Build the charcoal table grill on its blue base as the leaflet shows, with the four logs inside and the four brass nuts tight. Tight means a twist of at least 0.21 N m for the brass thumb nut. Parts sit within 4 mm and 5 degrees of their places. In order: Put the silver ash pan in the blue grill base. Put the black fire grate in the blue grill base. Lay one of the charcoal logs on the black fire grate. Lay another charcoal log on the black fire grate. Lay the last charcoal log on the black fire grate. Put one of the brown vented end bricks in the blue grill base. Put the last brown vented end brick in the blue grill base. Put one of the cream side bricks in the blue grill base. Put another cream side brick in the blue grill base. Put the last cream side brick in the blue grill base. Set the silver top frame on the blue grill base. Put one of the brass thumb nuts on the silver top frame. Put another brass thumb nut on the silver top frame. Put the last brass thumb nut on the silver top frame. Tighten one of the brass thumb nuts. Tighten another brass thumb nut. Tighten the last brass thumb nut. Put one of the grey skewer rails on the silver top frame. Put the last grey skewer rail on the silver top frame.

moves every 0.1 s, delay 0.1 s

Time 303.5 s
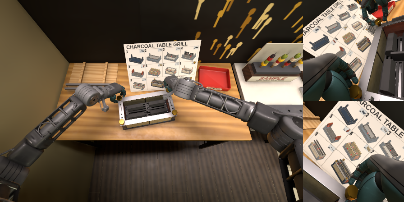C566 R524675343500600502459499591032t515523624i524570626m506570626r490541566e604597267 L458674330502600502451503413032t515476624i524430625m506429626r490460566e389625237 E501566

R502499503500472501500 L500500501500472501500
R500499502499474501500 L500500500500475501500
R500499502500474500500 L500500500500475501500
R501499502500473500500 L500501500500474500500
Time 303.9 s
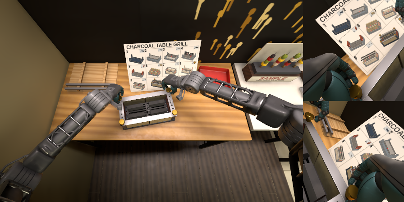C566 R524675343498600501425498566032t515523624i524571626m506570626r490541566e603592270 L458674330502600503490503401032t515476624i524430625m506429626r490460566e397631235 E501566

R501500500500473500500 L500501500500474500500
R499500500500473501500e488519499 L501500500500475501500
R499500500500468500500e479527500 L501500500499471501500
R500500500500461500500e466525505 L500501500499464501500
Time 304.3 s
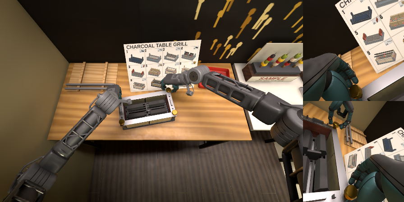C566 R524675343498600501407498538032t515523624i524571626m506570626r490541566e600596270 L458674330501600503523503403032t515476624i524430625m506429626r490460566e404636235 E501566

R500500501500458500500 L500500500500461500500
R500500501500460500500 L501500501500463501500
R500500500500468500500 L501500501500470501500
R500499500500482499500 L501500500500484501500
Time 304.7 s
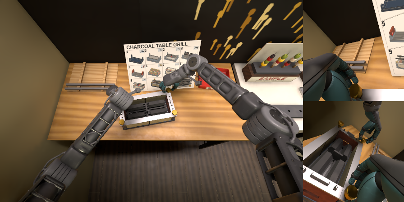C566 R524674343497600499401497483032t515523624i524571626m506570626r490541566e582602273 L458673331500600502568502427032t515476624i524430625m506429626r490460566e419639240 E501566

hold
hold
L500500500500500500500
R500500501 L500500500
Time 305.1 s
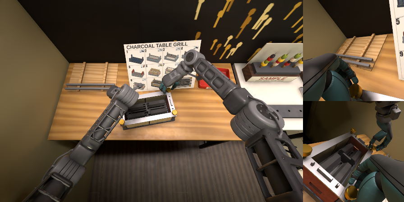C566 R524674343497600499405497468032t515523624i524571626m506570626r490541566e576600275 L458673331499600502578503437032t515476624i524430625m506429626r490460566e424639241 E501566

Rt500503500i500496500m500496500 Lt500496500i500503500m500504500
Rt500505500i500494500m500494500 Lt500495500i500505500m500506500
Ri500494500m500494500 L500500501t500495500i500505500m500506500
R500500500500501500500t500504500i500494499m500494499 L500500501500501500500t500496500i500505500m500506500
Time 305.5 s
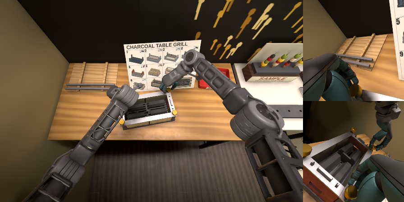C566 R524674343498600499405497468024t515527624i524566626m506566626r490541566e575600275 L458673331499600502578503438025t515473624i524433625m506433626r490460566e424639241 E501566

R500500500500502500500t500501499i500498499m500498499 L500500500500502500500t500501500i500505500m500500499
R501500500500513500500t501509498i499496499m500496498r500500499 L500500500500512500500t500496499i500501500m500503499
R501500500500527500500t502516495i498493498m500493497r500500497 L500500500500525500500t501488497i499504499m500506498r500500498
R501501499500537500500t502519495i498491498m500492497e549504482 L500500499500534500500t501485496i499505498m500508497r500500497
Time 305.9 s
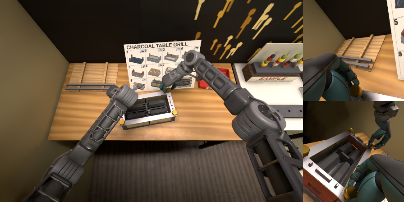C566 R524674343498600499402498481021t514528624i524565625m506564625r490541565e583602272 L458673331499600503570503429023t515473625i524436626m506435626r490460566e418639240 E501566

R500500499501541500500i498490497m499491497r500500497 L500500499500539500500r500500497
R500500499501541500500r500500497 L500500500500538500500t499485496i499506498r500500497e459488491
R500501499500537501500 L500500500500534499500t500484495i499507498m500508497r500500497
R500501500500532501500m500492497r500500497 L500500500500530499500t500482494i499508497m500509496r500500497
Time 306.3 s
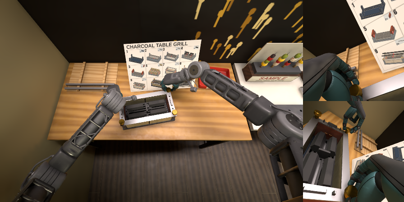C566 R524674343499600501407499536020t514529624i523564625m506563625r490541561e600601267 L458674330499600503525503403021t516471624i523436625m506436625r490460562e404635235 E501566

R500501499500530501500e513497493 L499500500500529499500r500500497
R500501499500531500500r500501497 L500500500500529500500t499488497i499505499m500507498r500499497
R500501499500531500500 L500500500500528500500r500499497
R500501499500531500500 L500500501500528499500t499486496i499506498m500508497
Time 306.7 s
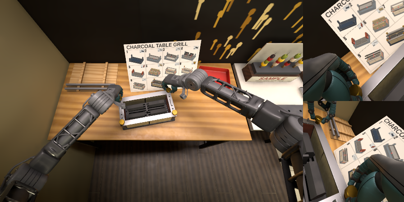C566 R524674343499600501432498574020t514529624i523564625m506563625r490541558e603600263 L458673331501600503481503402021t516471624i524436625m506436625r490459558e392628236 E501566

R499501499500535500500r500501499 L500500500499533499500t499487496i499505498m500507497r500499499
R499501500500542500500 L500500500499539500500t499486496
R499500500500546500500 L499500500500542500500t499487496m500506498r500499499
R499500500500547500500e472520504 L499500500500543499500t500485496m500507498
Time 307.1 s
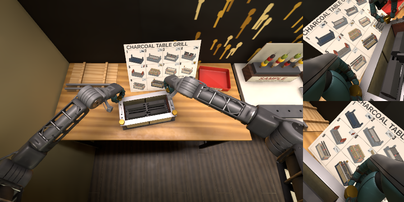C566 R524674343499600502472498596020t514529624i523564625m506563625r490542556e601605262 L458674331502600502442502419021t515472624i523436625m506436625r490458556e386622240 E501566

R499501500500547499500 L500500501500543499500t500483495i500506498m500508497e503486524
R499500501500549499500 L500500501500546500500t500482494i499507498m500509496
R499500501500552499500 L500500501499548500500
R500500501500553499500e445508511 L500500501499549500500
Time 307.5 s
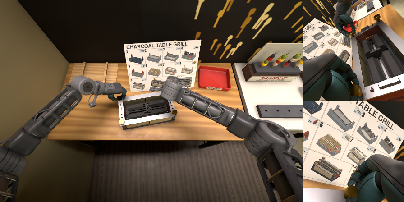C566 R524675343501600502546498589020t513528624i523564625m506563625r490543556e583615266 L458675330502600501403503476020t516471624i524436625m507436625r490457556e391616251 E501566

R500500501500553499500t505518495r500501499 L501500501499550500500t499482495m499509497
R500500501500553499500 L501500501500550500500
R500500501500551500500 L501500500500548500500
R499500501499546500500e446479512 L501500500499543501500e538481533
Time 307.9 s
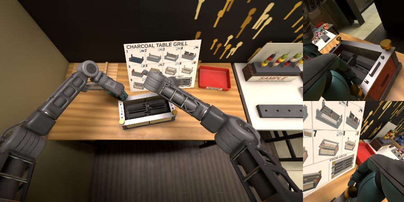C566 R524675343502600501594498533020t513528624i523563625m506563625r490544556e560615270 L458675330503600500411503545020t517471624i523436625m506436625r490457556e406612266 E501566

R499500500499537499500e455471513 L502500501499535501500
R499500500499521499500t507519494 L501500501499520501500
Lt497483495i499509498
L501500500500502501500
